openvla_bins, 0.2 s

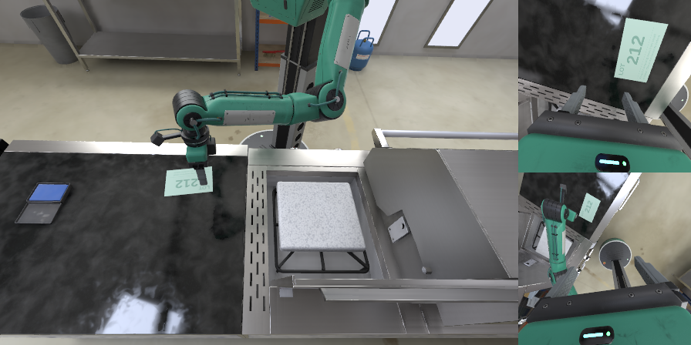R -171 -475 457, -3 58 82, -71 -59 39, 110. L -162 -5 698, -2 66 75, -11 -75 65, 70. Camera 1623, 3 -58 -82

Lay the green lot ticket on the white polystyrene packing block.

128 128 128 128 128 128 255 104 126 156 135 127 127 162
